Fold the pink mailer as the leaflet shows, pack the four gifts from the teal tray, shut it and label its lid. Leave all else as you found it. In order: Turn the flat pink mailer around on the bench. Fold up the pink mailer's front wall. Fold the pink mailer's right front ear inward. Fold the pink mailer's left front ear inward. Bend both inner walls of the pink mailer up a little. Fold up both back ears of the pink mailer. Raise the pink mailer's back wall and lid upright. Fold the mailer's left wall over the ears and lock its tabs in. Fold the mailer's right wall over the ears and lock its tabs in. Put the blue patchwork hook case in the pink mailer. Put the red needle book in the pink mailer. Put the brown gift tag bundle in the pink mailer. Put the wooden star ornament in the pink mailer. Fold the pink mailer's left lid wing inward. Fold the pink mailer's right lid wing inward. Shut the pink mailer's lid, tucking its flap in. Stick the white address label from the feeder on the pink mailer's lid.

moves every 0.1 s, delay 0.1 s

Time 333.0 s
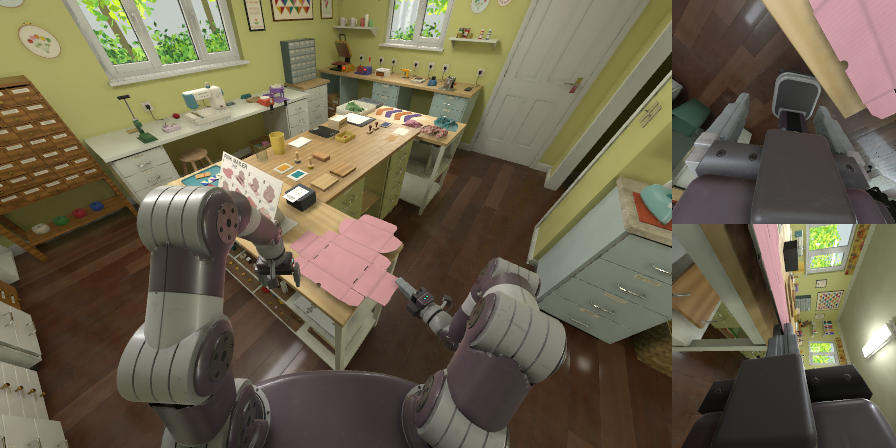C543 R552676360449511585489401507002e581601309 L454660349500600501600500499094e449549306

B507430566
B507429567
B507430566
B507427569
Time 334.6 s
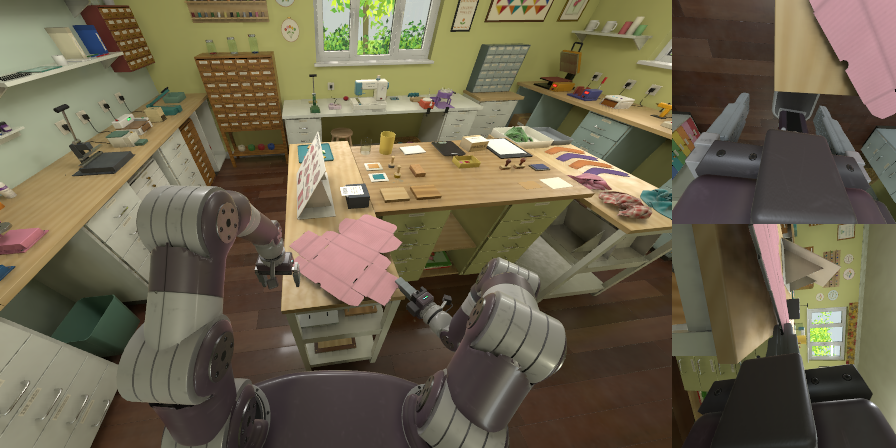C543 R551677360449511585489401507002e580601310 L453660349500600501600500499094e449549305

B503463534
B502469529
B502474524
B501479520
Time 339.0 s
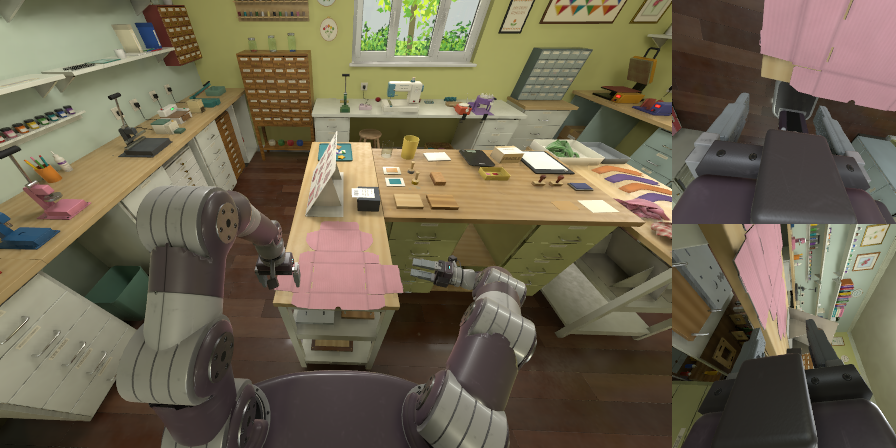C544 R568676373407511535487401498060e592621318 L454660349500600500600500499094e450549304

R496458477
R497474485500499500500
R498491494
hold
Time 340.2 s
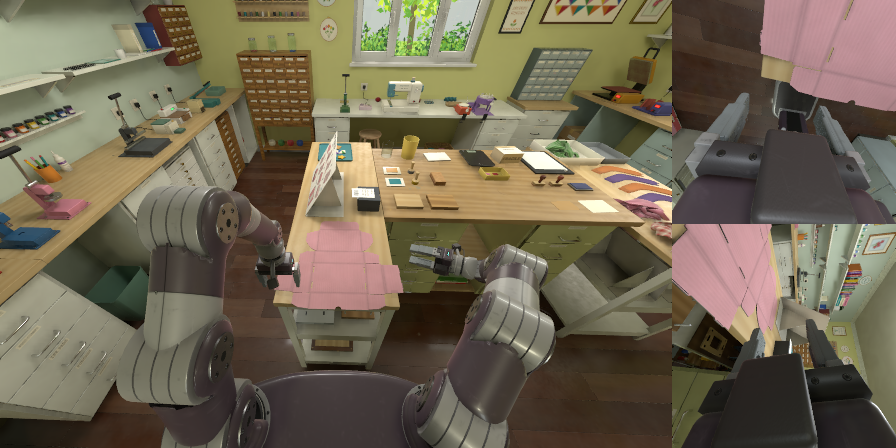C544 R563661381414519548479402500060e588598317 L454660349500600501600500499094e450549304

R480492557496525488500e465467513 Le500501499
R480492552492528488500e459464509 Le500501499
R481493541488530488500e455462504 Le500501499
R481497523484531489500e453461499 Le500501499
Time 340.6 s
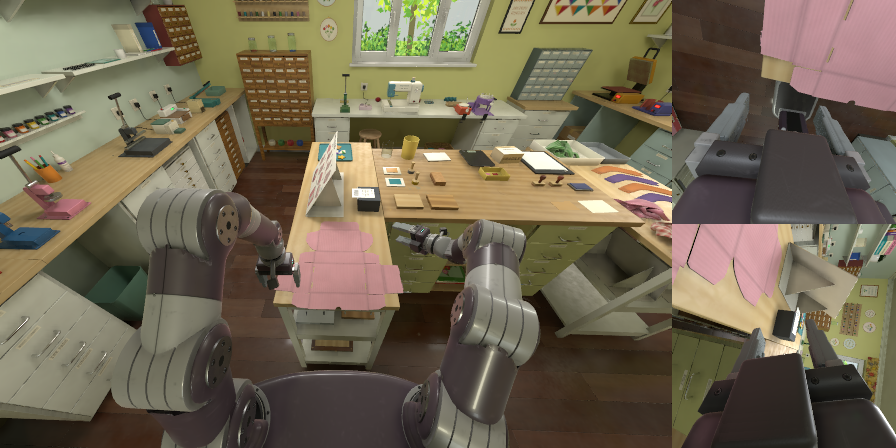C544 R555659405442537572465408519060e573585323 L454660349500600501600500499094e451549303

R479501503480531491500e450462493
R476505480476529493500
R474509458472527494500
R470511440469524496500
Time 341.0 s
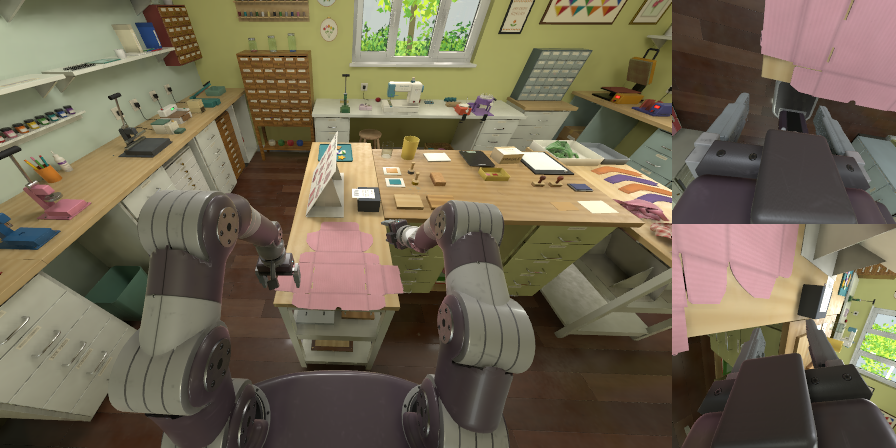C544 R546661404481566572472426561060e553569320 L454661349500600500600500499094e451550303

R467510427469519498500
R467507419469516499500e471472480 Le500500500
R468505418470513500500e477478479
R469502422473509501500
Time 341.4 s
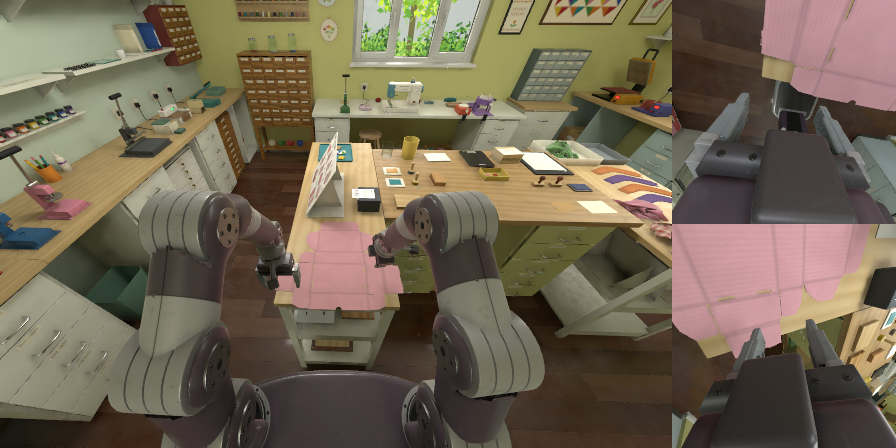C544 R532664373500592539493461592060e539556310 L454661349500600501600500499094e451550303

R475498435478506502500
R482497451483504502500
R489498470489502501500
R495499486494501501500
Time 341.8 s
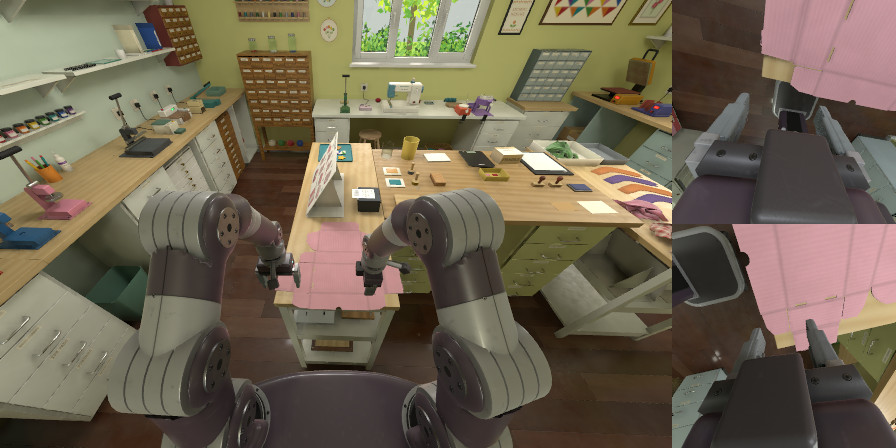C543 R523663349501599512502488599060e533550302 L454661349500600501600500499094e451550304

hold
hold
R501499499500500500500
R500500499 L501499499500501500460
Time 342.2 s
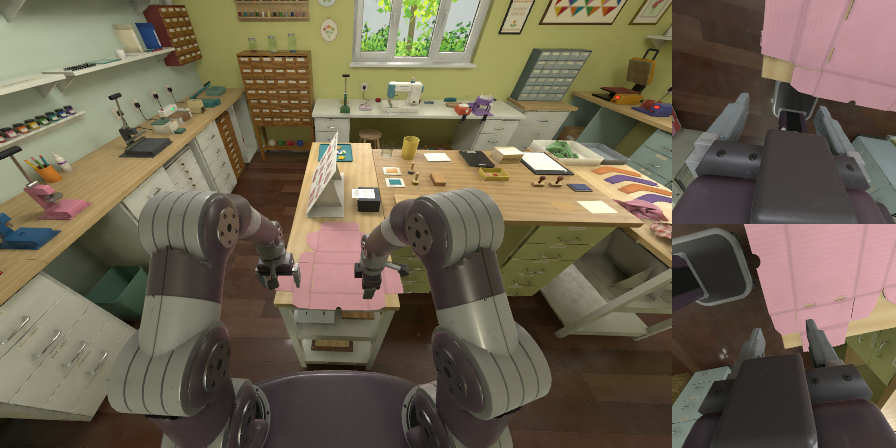C544 R522663347500600509503491600060e532549301 L454661349500600501600500499094e451550303

R499503498503500500500 L508503506500511500460
R497508496505500500500 L517508514500524500460
R497510496507500499500 L522510519500530500460
R496510496507500499500 L523511520500532500461
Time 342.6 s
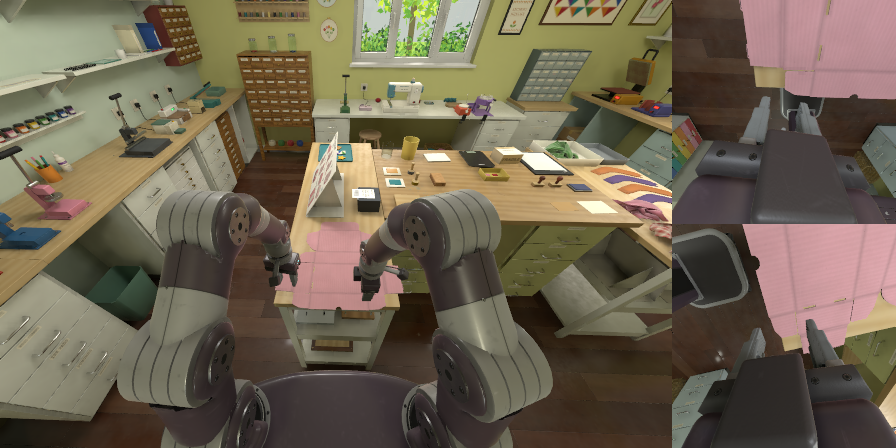C543 R521666346501599514503486599060e532550301 L459663353500600500597500475025e453552307

R496509496507500500500 L524511519501532499500
R496509496507500500500 L523510519501532499500
R495509495507500500500 L523510519501532500500
R495510495507500500500 L523510519501532500500
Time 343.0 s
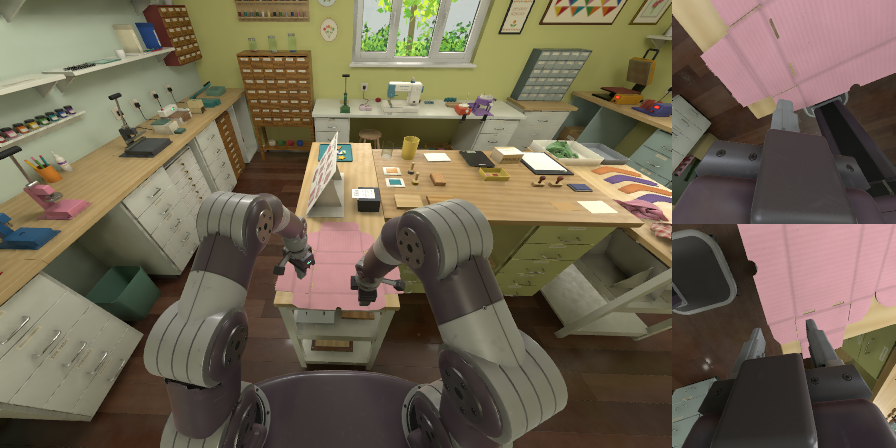C544 R519671345501597524503476597060e529553299 L469668362500600500573500432000e459559314

R495510495507500500500 L523510519500532499500
R496509495507501500500 L523510519500531499500
R496509495506501500500 L522513519501531499500
R497509495506500500500 L521515518501532499500
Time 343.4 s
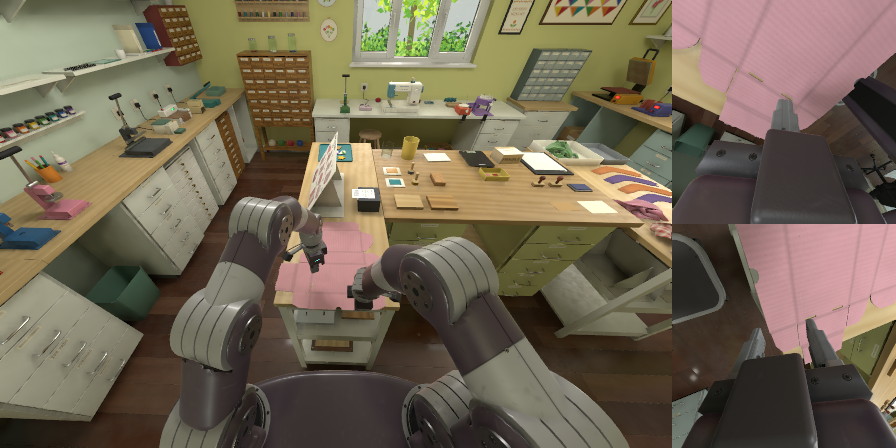C543 R516675343502594535503465594060e530561290 L479673371500600499533499406000e465567321

R497508496505500500500 L517520515501526499500
R497506497505500500500 L514524512501519499500
R497506497505500500500 L509524509501511500500
R497506497504500500500 L505520505
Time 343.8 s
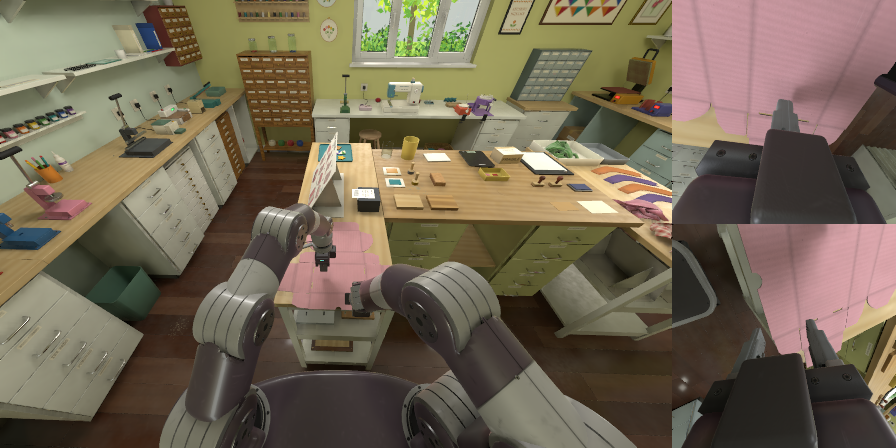C543 R515679342502591542503458591060e531567284 L487683377500600499498499400000e469578327

R497504497503500500500 L503516502
R497504497503500500500 L501512500
R498504497503500500500 L498507499
R498503498503500501500 L496502499
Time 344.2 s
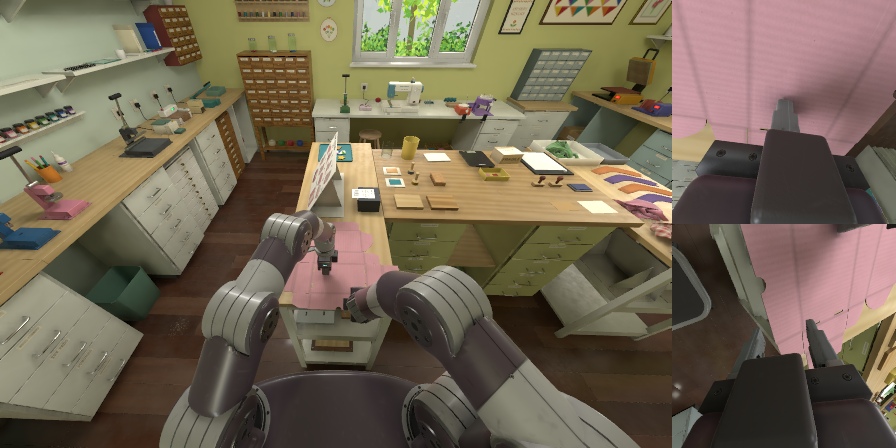C544 R514681341502589546503453588060e529569284 L488690378500600500497500400000e471585330

R498503498503500501500 L495500499
R498502498503500500500 L494499499
hold
R499500499
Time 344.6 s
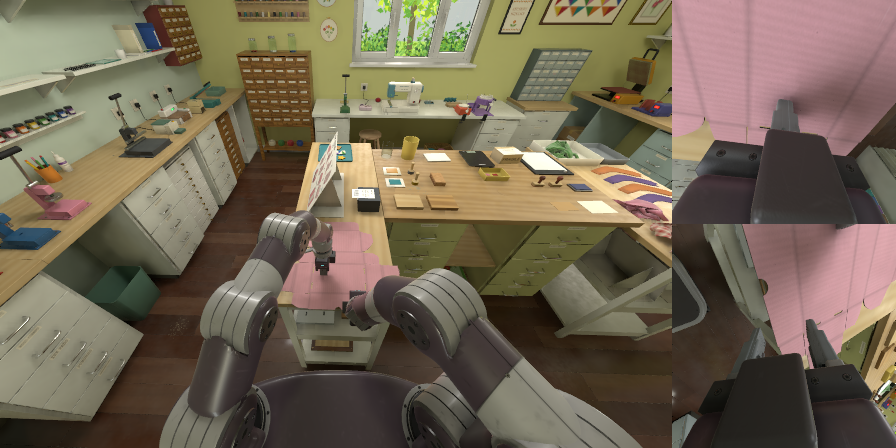C544 R513683341502587550503450587060e529571284 L485691378500600500497500400000e470585330

R500500499
hold
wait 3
L499498499
hold
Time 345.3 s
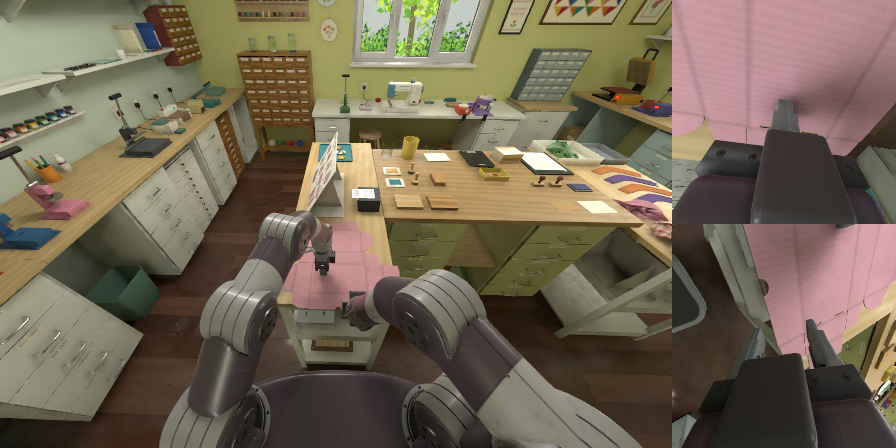C544 R513683341502587550503450587060e529571284 L485691378500600500497500400000e470585330

hold
R503511508e497508513 L500505499
R505522516e495519522 L500509499e500506502
R503522517e496520520 L500509499e501505504
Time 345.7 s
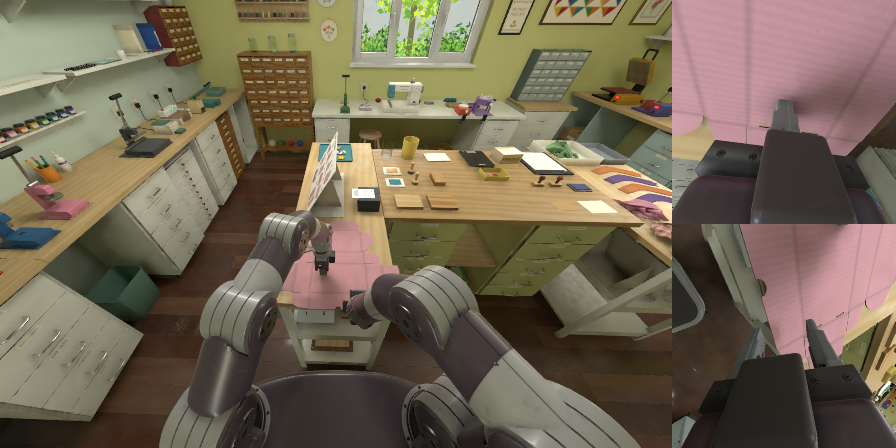C543 R514686344502587550503450587060e528572287 L485690379500600500497500400000e470584331

R501516514
R501506510e497506510
R500496507500499499500e497495508 Le501505502
R500490504
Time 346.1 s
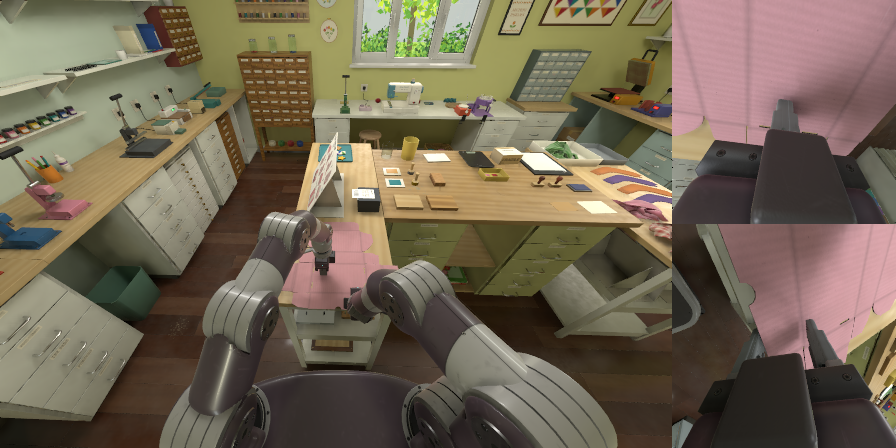C543 R515692349502587550503450587061e526579294 L485691379500600500497500400000e470585332

R500486503500500499500
R500482506500500498500
R500480510499500498500
R499480515497500499500
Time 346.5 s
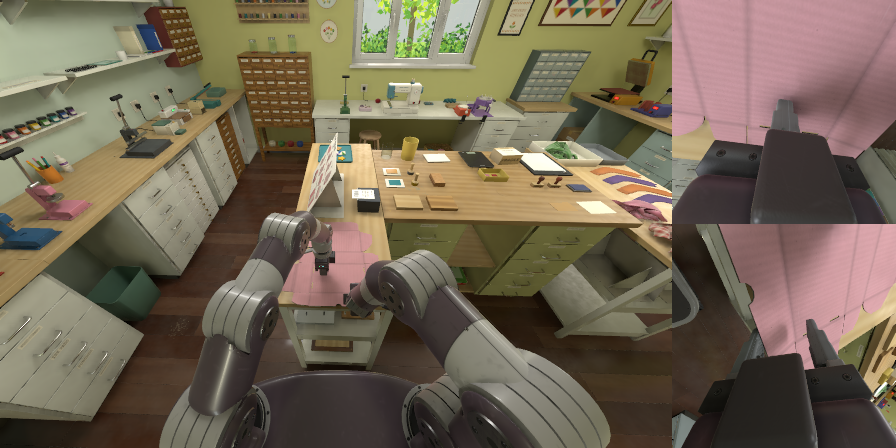C543 R515686350504587549501451587061e526574296 L485691379500600501497501400000e470585332

R499481519496501499500
R499484524494501499500
R499489526492501499500
R499496524492501499500
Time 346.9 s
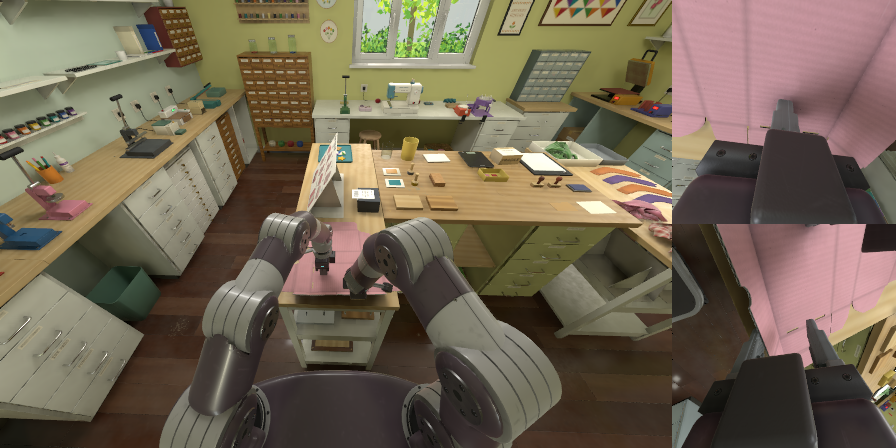C543 R515679358506591541501459591061e524565305 L486691379500600501497501400000e470585332

R500500522493500500500
R500502521493500500500
R501506521492501500500
R500510521492501500500
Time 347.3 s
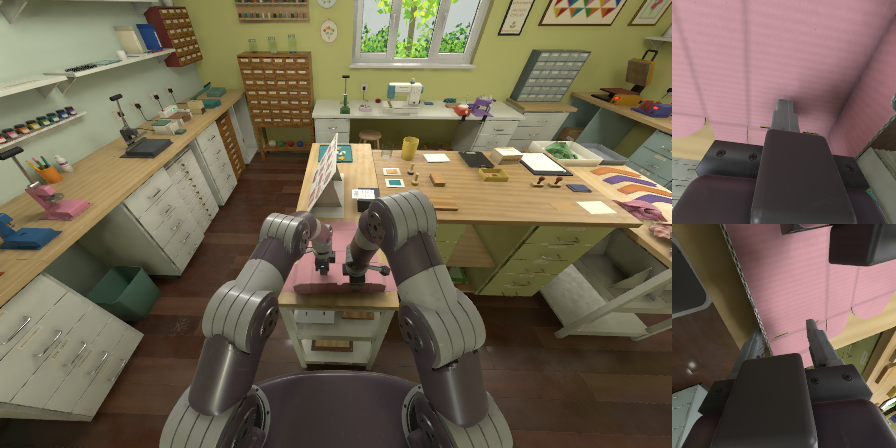C543 R515680366506596528501472596061e522562318 L486691379500600501497501400000e470585332

R499513519492500501500
R499515516492500501500
R499516512495501501500
R499515509498501501500
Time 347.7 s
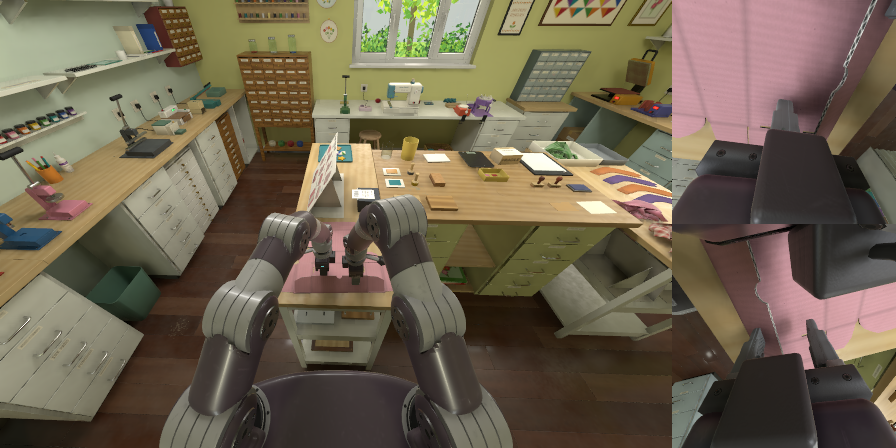C543 R515685373506599514502486599062e523570326 L486691379500600501497501400000e470585332

R499517508500500503500
R499519507502500504500
R499518507504501503500
hold
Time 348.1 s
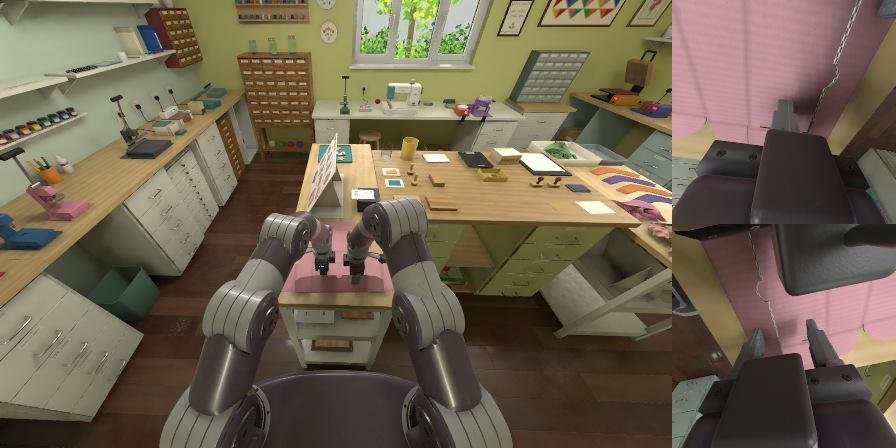C543 R515686374500599511501489599062e525573329 L485692380500600502497502400000e470586333

hold
hold
R499515505
hold
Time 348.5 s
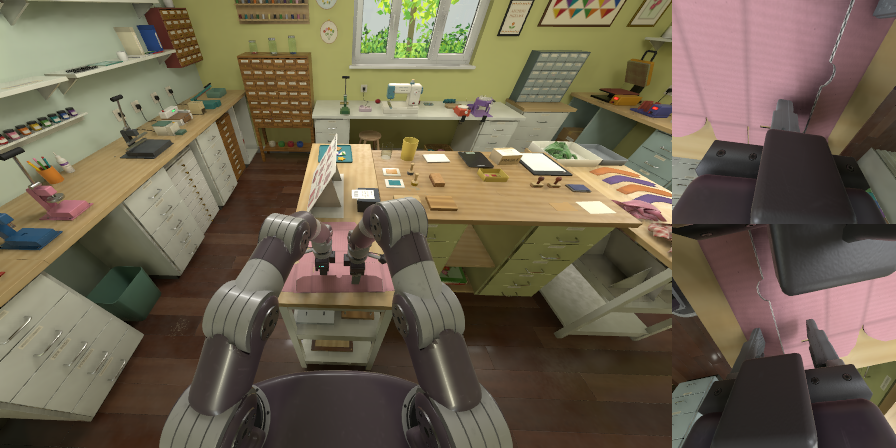C543 R515687375500599511502489599061e525573329 L485691380500600502497502400000e470586333

hold
hold
hold
hold
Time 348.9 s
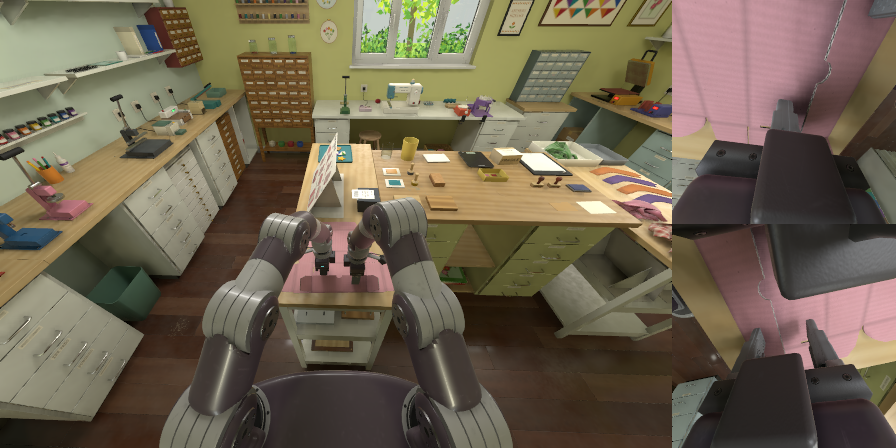C543 R515688375500599512502488599061e525573329 L485691380500600502497502400000e470586332

hold
hold
hold
hold
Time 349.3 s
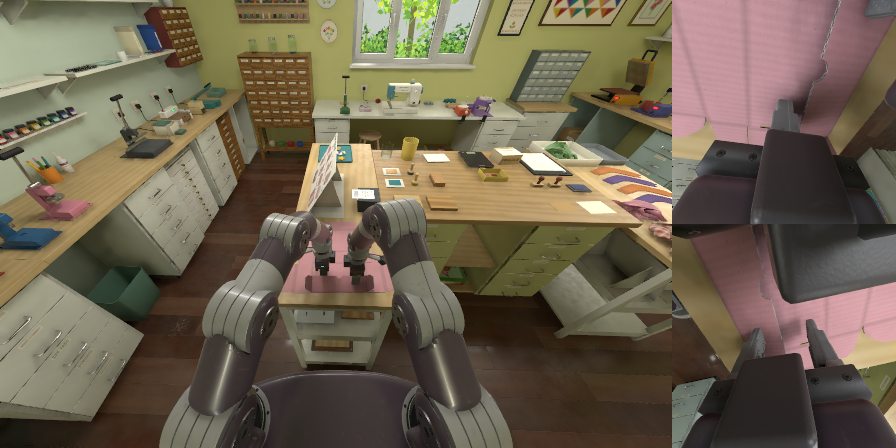C543 R515688375500599512502488599061e525574329 L485691380500600501497501400000e470586332

hold
R499493498500501500500
R499479493498501500500
R498474487497501500500
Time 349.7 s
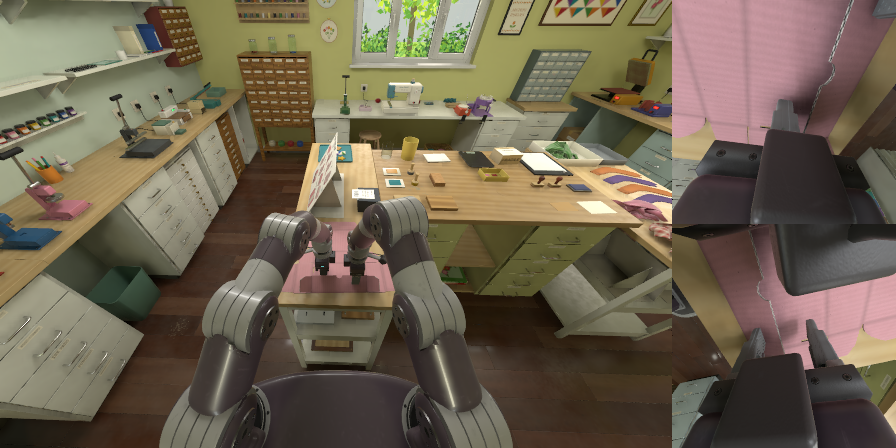C543 R515685373500599511502489599061e525572328 L486691379500600501497501400000e470585331

R499476480497501500500
R499483477496500501500
R500488475496500501497
R506487468
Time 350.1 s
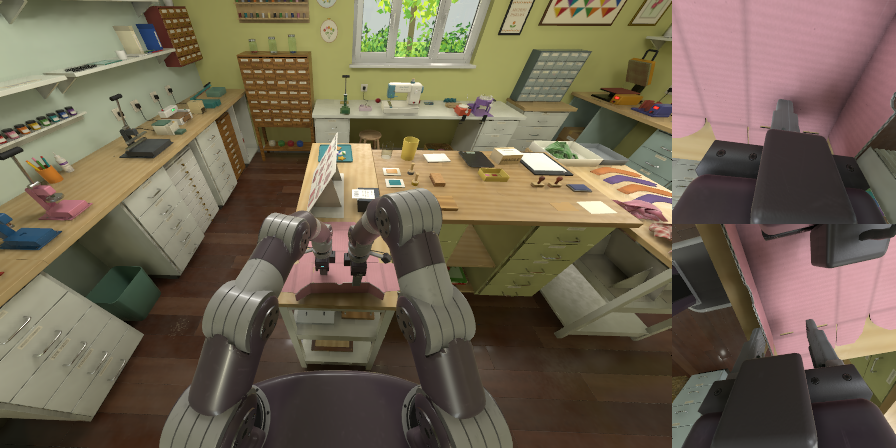C543 R515676364500600505503495600060e526563322 L486691379500600501497501400000e470585331

R512486461
R512492455499500499500
R509500451498500499500
R511512455
